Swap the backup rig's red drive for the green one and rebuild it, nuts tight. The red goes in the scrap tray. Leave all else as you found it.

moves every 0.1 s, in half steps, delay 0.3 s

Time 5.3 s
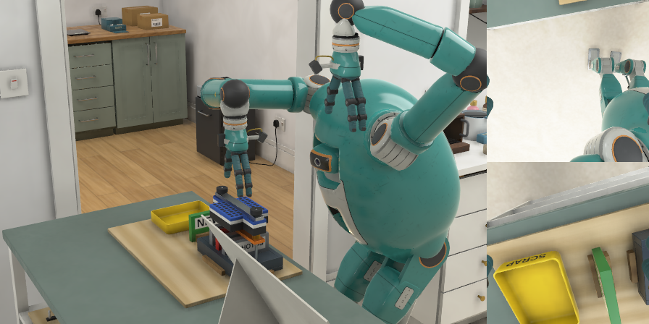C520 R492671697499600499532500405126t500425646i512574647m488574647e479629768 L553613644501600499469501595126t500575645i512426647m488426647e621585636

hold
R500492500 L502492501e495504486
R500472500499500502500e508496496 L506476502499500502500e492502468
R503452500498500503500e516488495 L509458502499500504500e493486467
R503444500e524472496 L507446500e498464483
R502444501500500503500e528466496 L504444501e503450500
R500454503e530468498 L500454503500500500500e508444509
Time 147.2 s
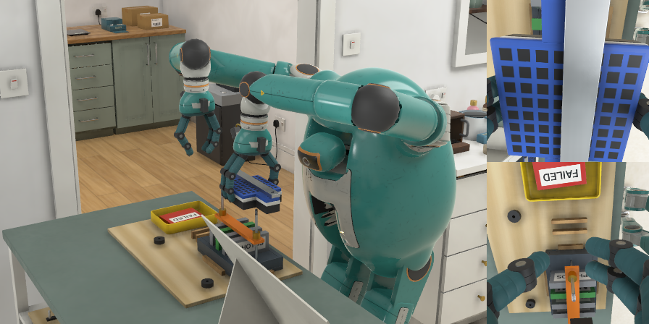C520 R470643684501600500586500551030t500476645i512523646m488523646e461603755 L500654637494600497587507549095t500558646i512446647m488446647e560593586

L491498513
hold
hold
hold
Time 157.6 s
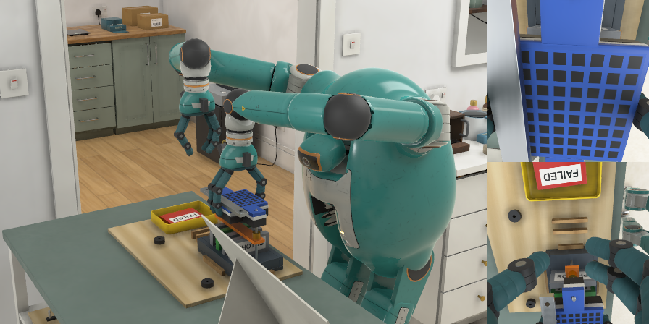C520 R470643683501600500586500551030t500476645i512523646m488523646e461603755 L494665643496600495587506549095t500558646i512446647m488446646e548599593

L500498497
L502498497
L502498497
L503498500
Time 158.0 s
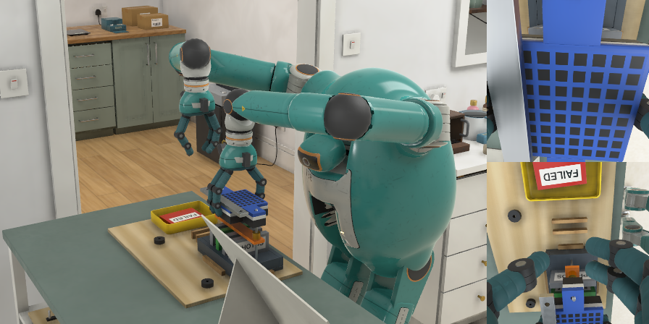C520 R470643683501600500586500551030t500476645i512523646m488523646e461603755 L494665643496600495587506549095t500558646i512446647m488446646e548599593

L504498501
L503498502
hold
L502498504
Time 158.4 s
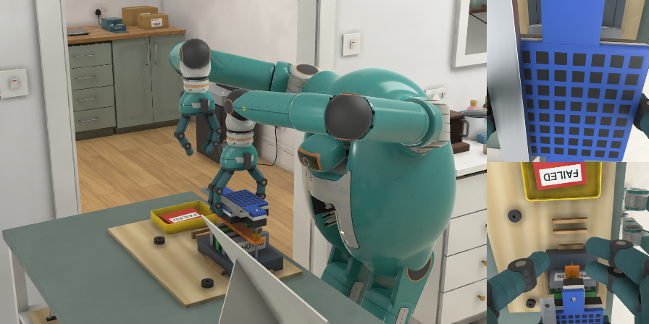C520 R470643683501600500586500551030t500476645i512523646m488523646e461603755 L494665643496600495587506549095t500558646i512446647m488446646e549599593

L499498504
hold
L498498503
L500498500
L501498498
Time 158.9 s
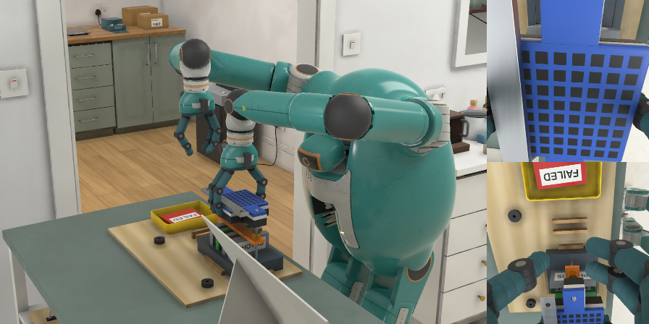C520 R470643683501600500586500551030t500476645i512523646m488523646e461603755 L494665643496600495587506549095t500558646i512446647m488446646e548599593

hold
hold
L500502500502502501500
L501506498
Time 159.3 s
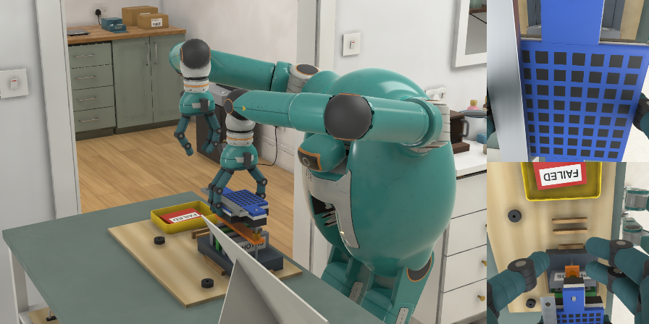C520 R470643683501600500586500551030t500476645i512523646m488523646e461603755 L494665643496600495587506549095t500558646i512446647m488446646e548599593

L501508498
L502508501
L500508503
L500508500
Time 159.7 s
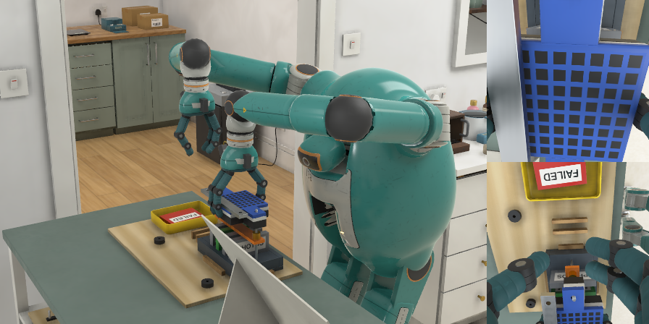C520 R470643683501600500586500551030t500476645i512523646m488523646e461603755 L494666643496600495587506548095t500558646i512446647m488446646e549600592

L500508500
L500508500
L500506500
L500504500
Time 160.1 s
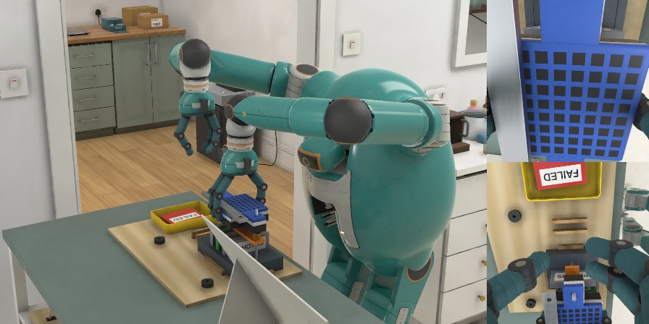C520 R470643683501600500586500551030t500476645i512523646m488523646e461603755 L494669643496600495587506548095t500558646i512446647m488446646e549601592

L500502500
hold
hold
L500502500t500494501i500505501m500505501
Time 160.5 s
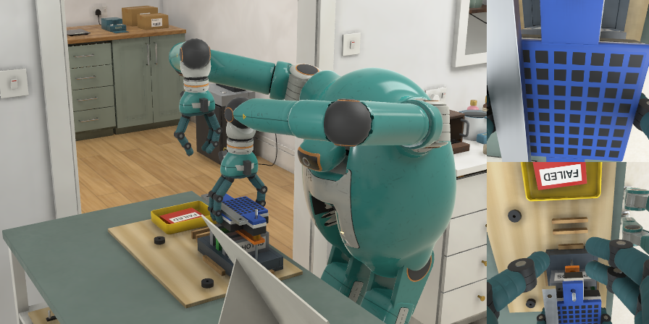C520 R470643683501600500586500551030t500476645i512523646m488523646e461603755 L494670643496600495587506548095t500558646i512446647m488446646e548602592

Lt500501500i500500501m500500501
L500500500t500501500i500499500m500499500
Lt500503500i500497500m500497500
Lt500503500i500496500m500496500
Lt500506500i500493500m500493500
Lt500503500
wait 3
